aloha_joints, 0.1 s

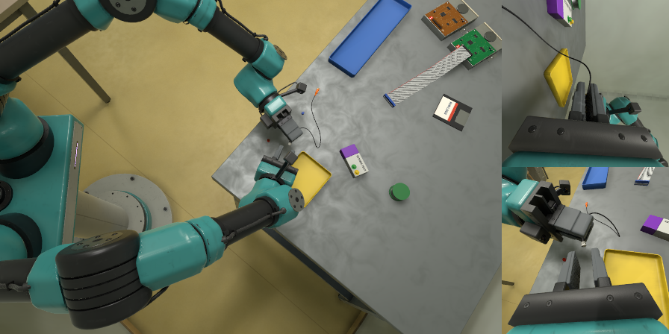R joints -9 61 75 80 34 54, 759 60 73, 41 81 -41, 89 -45 0, 22. L joints 8 59 75 92 52 120, 789 112 85, 56 -82 -13, -6 -20 98, 7. Camera 648 -202 893, 2 27 -96, 100 -6 1
[0.134, 1.034, 1.302, 1.605, 0.912, 2.095, 0.07, -0.153, 1.066, 1.304, 1.391, 0.597, 0.948, 0.23]

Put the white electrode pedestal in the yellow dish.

[0.134, 1.034, 1.302, 1.605, 0.913, 2.095, 0.00, -0.168, 1.088, 1.275, 1.372, 0.579, 0.975, 0.23]
